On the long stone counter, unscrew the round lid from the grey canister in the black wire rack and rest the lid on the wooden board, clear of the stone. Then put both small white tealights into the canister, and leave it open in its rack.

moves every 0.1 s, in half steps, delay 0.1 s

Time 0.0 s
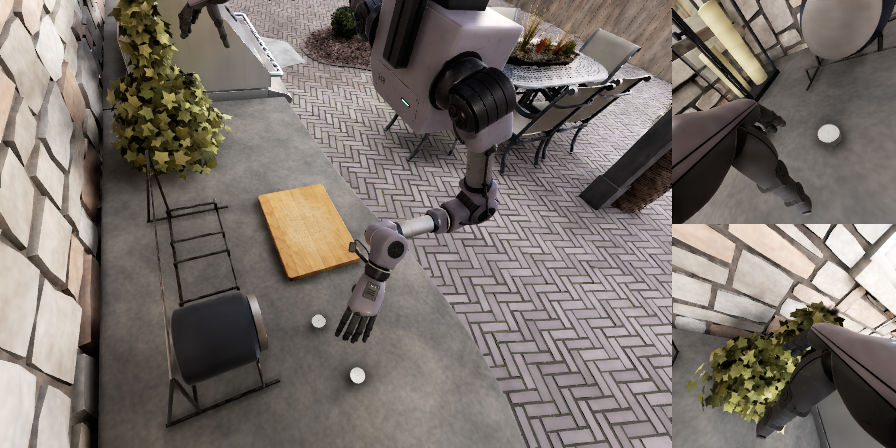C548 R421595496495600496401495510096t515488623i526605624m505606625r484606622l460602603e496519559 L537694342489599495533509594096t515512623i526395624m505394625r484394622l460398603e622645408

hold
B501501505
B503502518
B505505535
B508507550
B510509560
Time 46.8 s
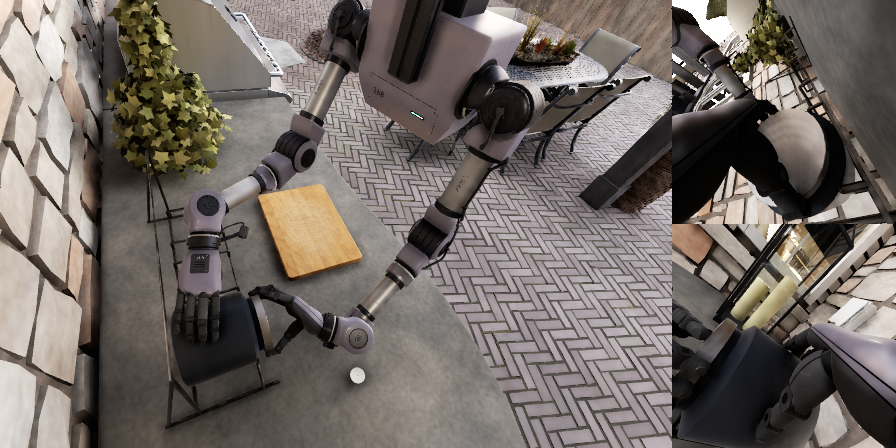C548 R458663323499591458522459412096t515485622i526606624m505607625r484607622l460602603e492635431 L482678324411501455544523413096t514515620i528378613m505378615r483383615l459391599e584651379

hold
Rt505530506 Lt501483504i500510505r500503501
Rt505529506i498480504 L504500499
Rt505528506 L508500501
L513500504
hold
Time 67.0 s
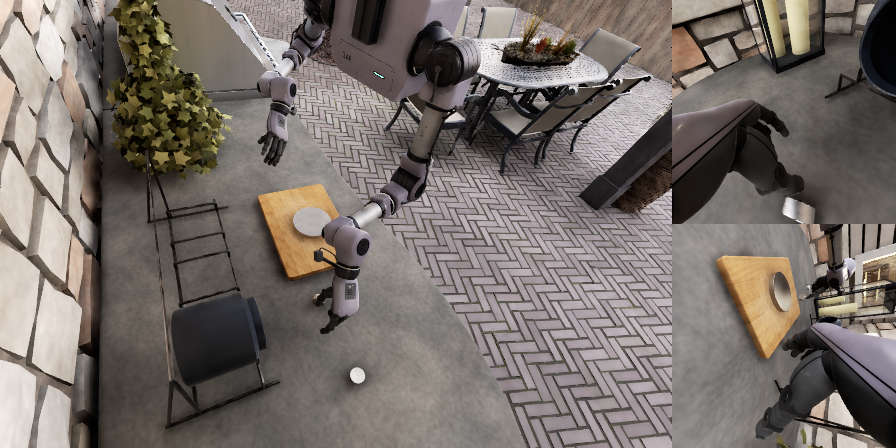C548 R464678483445580475549506413096t515487623i526606624m505606625r484606622l460602603e490620592 L521698342464593495470494595040t515491625i524417626m505457575r489460566l473463560e579654435

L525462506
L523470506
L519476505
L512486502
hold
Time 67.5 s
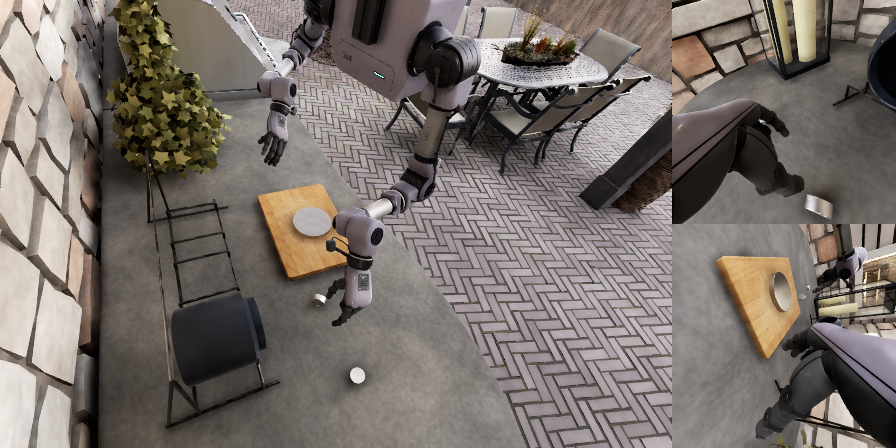C548 R464678483445580475549506413096t515487623i526606624m505606625r484606622l460602603e490620592 L527689344464593495470494595040t515491625i524417626m505457575r489460566l473463560e586654435

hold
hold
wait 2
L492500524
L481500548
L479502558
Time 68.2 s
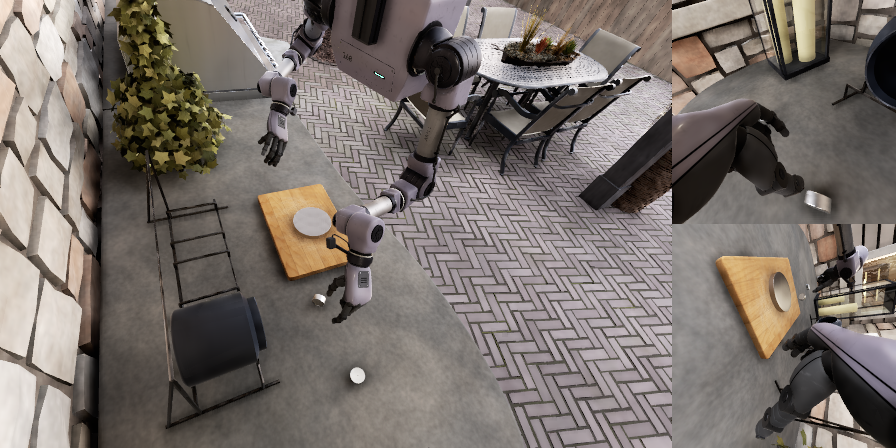C548 R464678483445580475549506413096t515487623i526606624m505606625r484606622l460602603e490620592 L526688347464593495470494595040t515491625i524417626m505457575r489460566l473463560e586654436

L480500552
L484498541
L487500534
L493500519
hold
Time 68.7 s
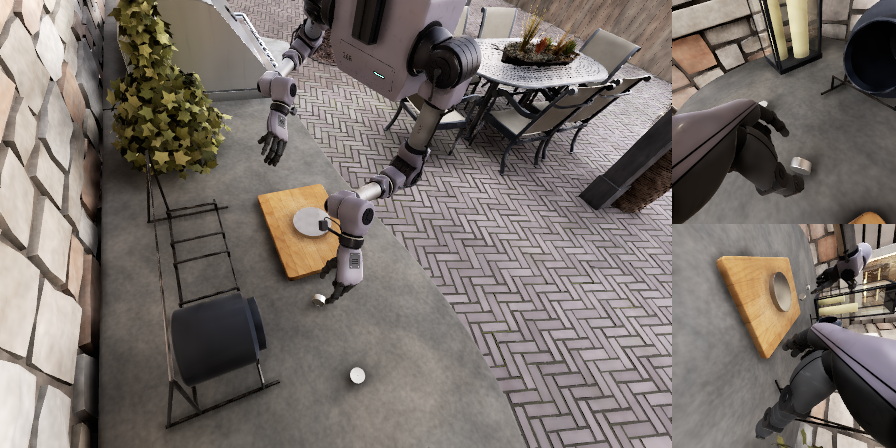C548 R464678484445580475549506413096t515487623i526606624m505606625r484606622l460602603e490620592 L521688359464593495470494595040t515491625i524417626m505457575r489460566l473463560e579654450

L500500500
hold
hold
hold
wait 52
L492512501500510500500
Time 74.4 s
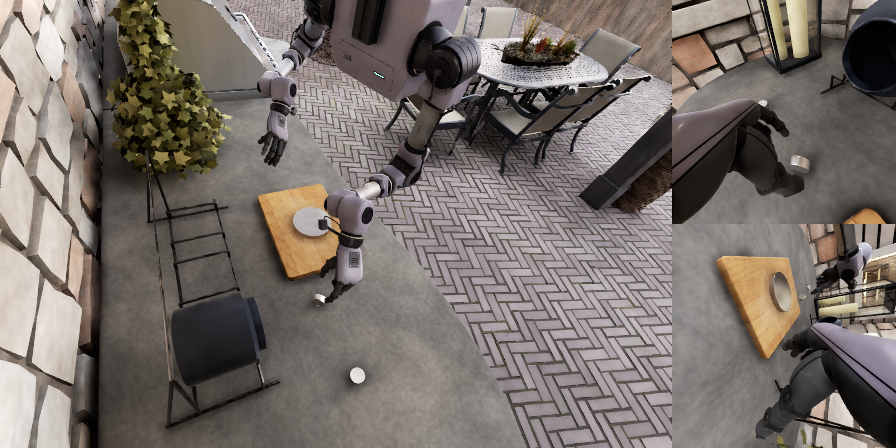C548 R464678483445580475549506413096t515487623i526606624m505606625r484606622l460602603e490620592 L521688359464593495470494595040t515491625i524417626m505457575r489460566l473463560e579654451

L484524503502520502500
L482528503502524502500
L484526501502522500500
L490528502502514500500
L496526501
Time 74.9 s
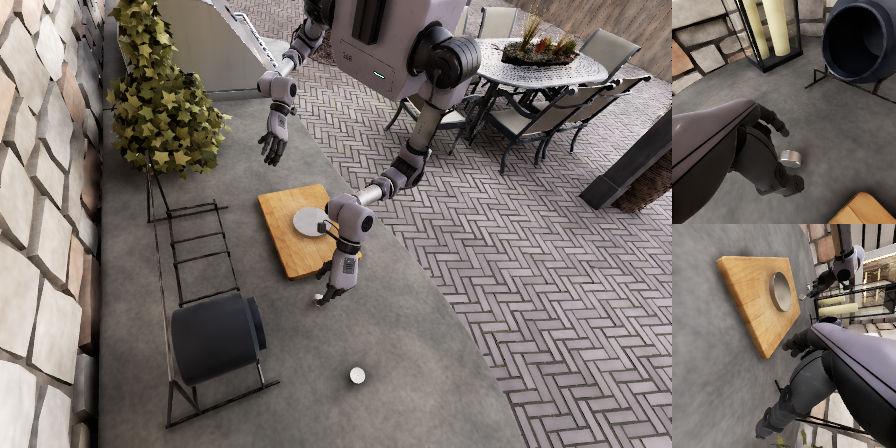C548 R464678484445580475549506413096t515487623i526606624m505606625r484606622l460602603e490620592 L518694360464593502486492599040t515491625i524417626m505457575r489460566l473463560e580654449

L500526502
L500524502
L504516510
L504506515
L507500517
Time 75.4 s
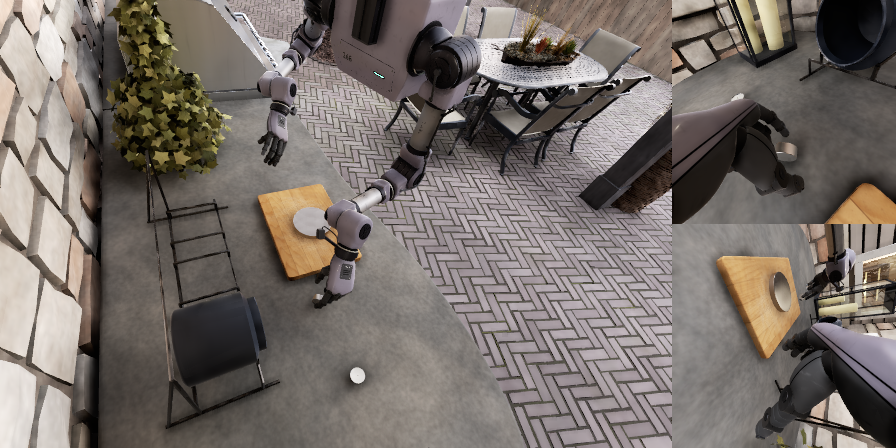C548 R464678483445580475549506413096t515487623i526606624m505606625r484606622l460602603e490620592 L517700361464593503488492599040t515491625i524417626m505457575r489460566l473463560e581654450

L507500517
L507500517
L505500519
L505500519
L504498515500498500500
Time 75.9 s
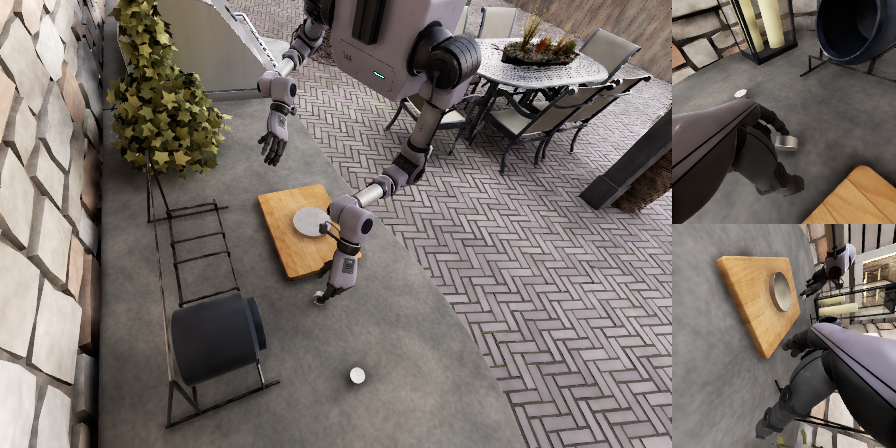C548 R464678483445580475549506413096t515487623i526606624m505606625r484606622l460602603e490620592 L519700366464593503488492599040t515491625i524416626m505457575r489460566l473463560e582654455

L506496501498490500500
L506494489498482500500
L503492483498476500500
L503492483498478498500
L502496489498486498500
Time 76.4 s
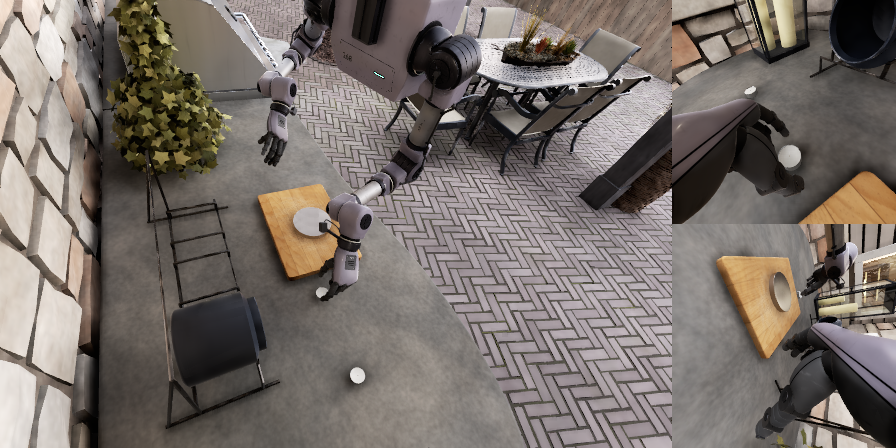C548 R464678483445580475549506413096t515487623i526606624m505606625r484606622l460602603e490620592 L521699365463593498476493597040t515491625i524416626m505457575r489460566l473463560e581653457

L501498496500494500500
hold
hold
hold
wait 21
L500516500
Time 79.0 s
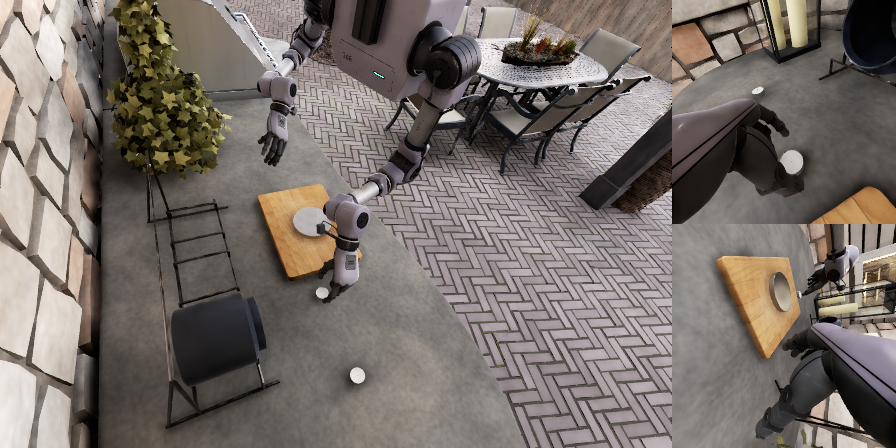C548 R464678483445580475549506413096t515487623i526606624m505606625r484606622l460602603e490620592 L521698364464593495470493595040t515491625i524416626m505457575r489460566l473463560e579653456

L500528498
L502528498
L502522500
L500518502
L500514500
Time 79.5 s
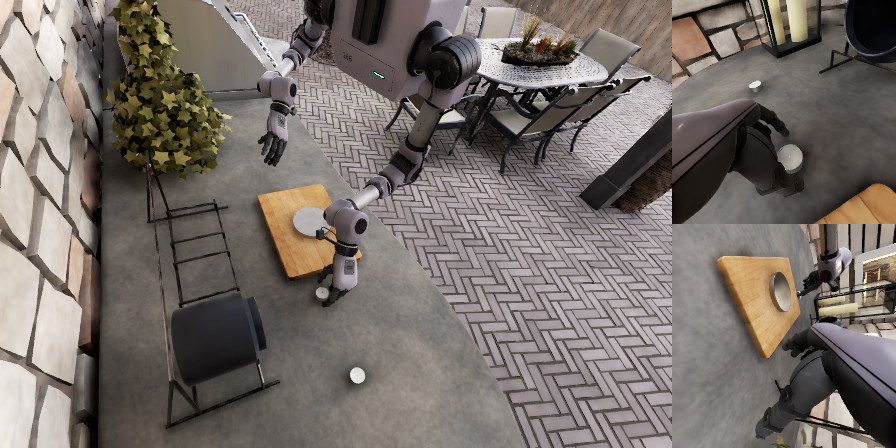C548 R464678483445580475549506413096t515487623i526606624m505606625r484606622l460602603e490620592 L521705364464593495470493595040t515491625i524416626m505457575r489460566l473463560e580654455

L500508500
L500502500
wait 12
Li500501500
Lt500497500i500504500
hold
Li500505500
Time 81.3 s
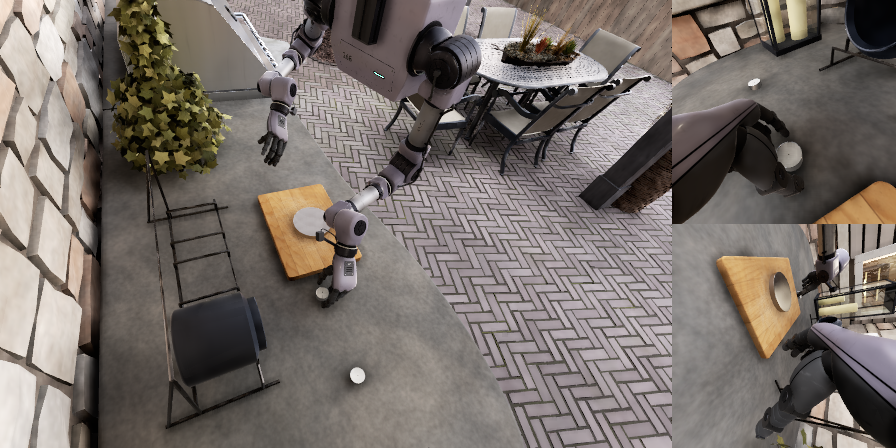C548 R464678484445580475549506413096t515487623i526606624m505606625r484606622l460602603e490620592 L521706364464593495470493595039t515491625i524418626m505457575r489460566l473463560e580654455

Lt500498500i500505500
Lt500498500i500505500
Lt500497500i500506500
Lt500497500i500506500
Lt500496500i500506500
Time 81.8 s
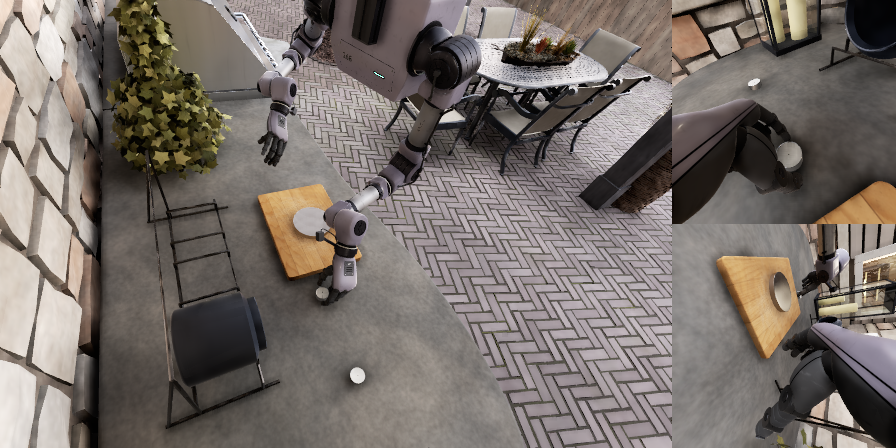C548 R464678483445580475549506413096t515487623i526606624m505606625r484606622l460602603e490620592 L521706364464593495470493595031t515487625i523426626m505457575r489460566l473463560e580654455

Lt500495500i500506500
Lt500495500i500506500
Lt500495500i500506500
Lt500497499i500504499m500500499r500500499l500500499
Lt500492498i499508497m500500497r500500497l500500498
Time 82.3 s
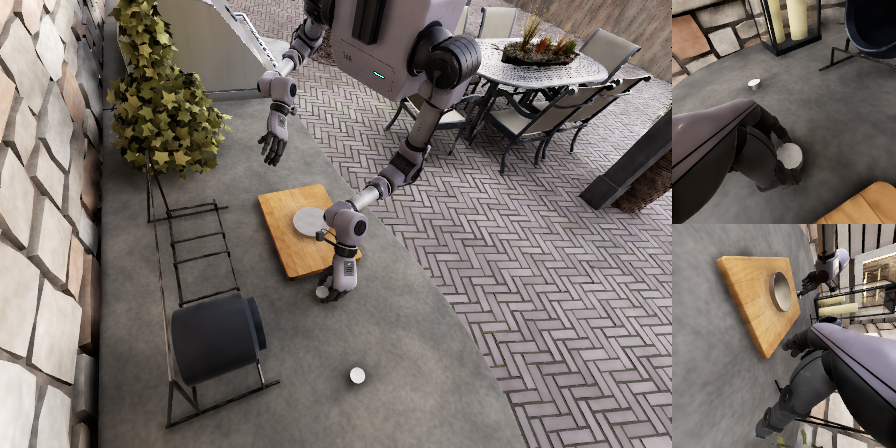C548 R464678483445580475549506413096t515487623i526606624m505606625r484606622l460602603e490620592 L521706364464593495470493595022t515482625i522433626m505457575r489460566l473463560e580654455

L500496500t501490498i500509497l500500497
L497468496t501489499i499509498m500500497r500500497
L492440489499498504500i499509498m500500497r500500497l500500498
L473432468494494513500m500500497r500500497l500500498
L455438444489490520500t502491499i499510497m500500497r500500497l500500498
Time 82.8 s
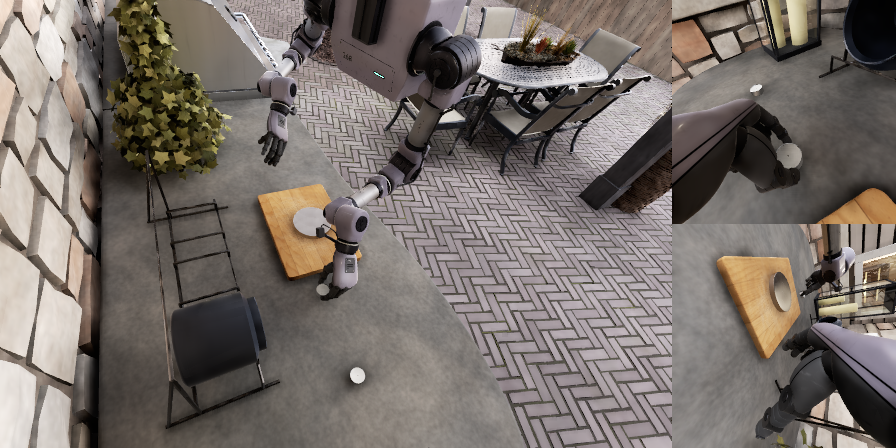C548 R464678484445580475549506413096t515487623i526606624m505606625r484606622l460602603e490620592 L520699362463593494469493595021t514481624i522434626m505456570r489460562l473463557e579654455

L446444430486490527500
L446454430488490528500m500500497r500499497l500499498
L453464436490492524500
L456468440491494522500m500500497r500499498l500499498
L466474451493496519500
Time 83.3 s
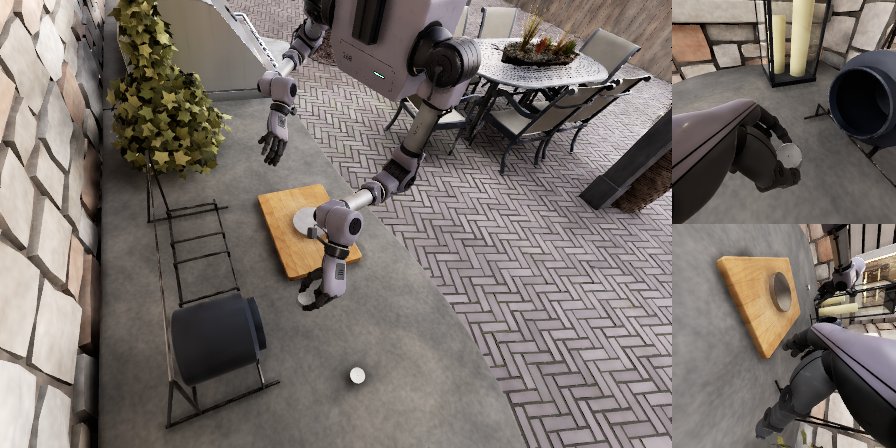C548 R464678484445580475549506413096t515487623i526606624m505606625r484606622l460602603e490620592 L506685345444581481463496593021t515481625i522434626m505456566r488459558l473462554e572654443

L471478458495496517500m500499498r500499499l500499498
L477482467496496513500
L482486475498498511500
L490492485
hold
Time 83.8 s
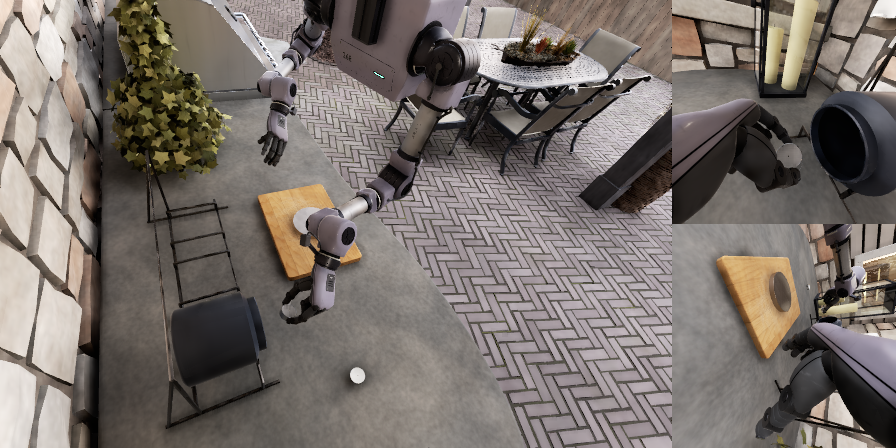C548 R464678483445580475549506413096t515487623i526606624m505606625r484606622l460602603e490620592 L498679334434571476460494592021t515481625i522434626m505455563r488458556l472461551e569653434

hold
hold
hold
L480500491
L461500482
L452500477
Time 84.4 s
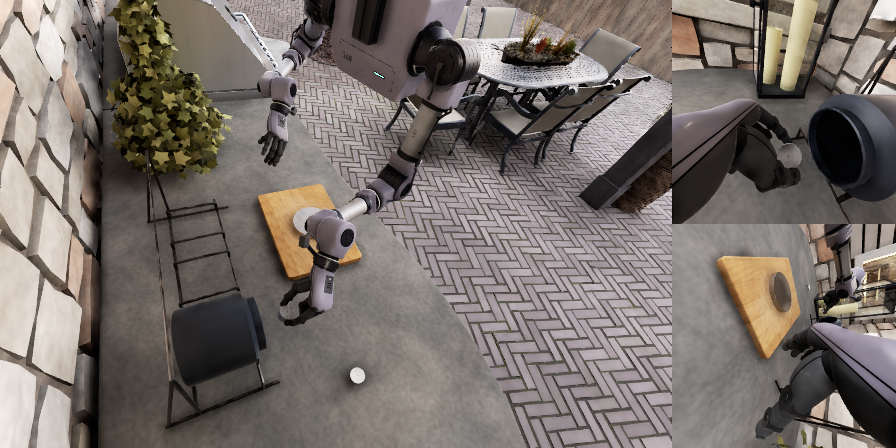C548 R464678484445580475549506413096t515487623i526606624m505606625r484606622l460602603e490620592 L497679333434571476460494592021t515481625i522434626m505455563r488458556l472461551e567653433

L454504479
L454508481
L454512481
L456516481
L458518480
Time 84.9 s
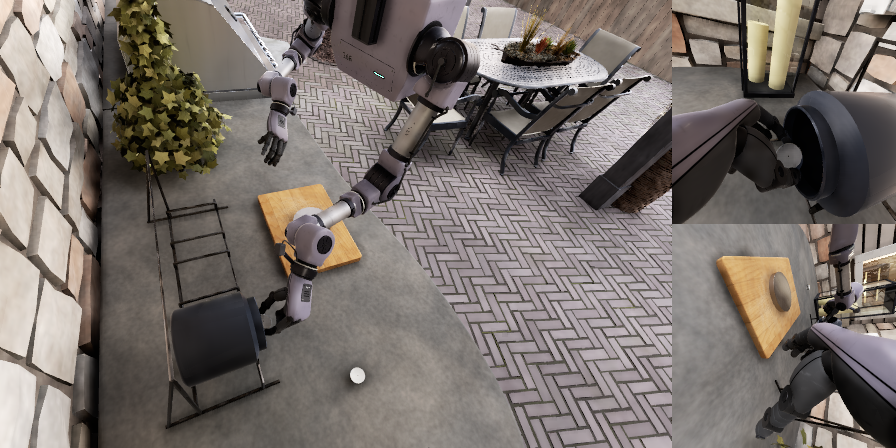C548 R464678484445580475549506413096t515487623i526606624m505606625r484606622l460602603e490620592 L484680327434571476460494592021t515481625i522434626m505455563r488458556l472461551e555649426

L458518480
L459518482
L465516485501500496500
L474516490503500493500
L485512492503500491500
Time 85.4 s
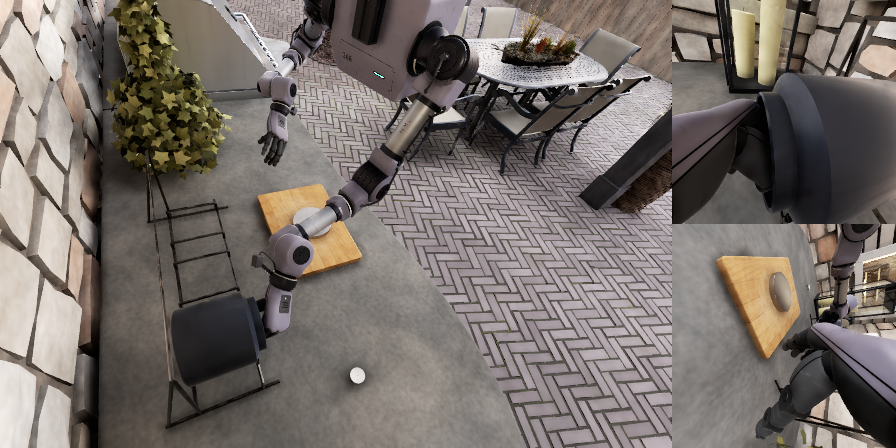C548 R464678484445580475549506413096t515487623i526606624m505606625r484606622l460602603e490620592 L473686322435572476460494592021t515481625i522434626m505455563r488458556l472461551e546644419

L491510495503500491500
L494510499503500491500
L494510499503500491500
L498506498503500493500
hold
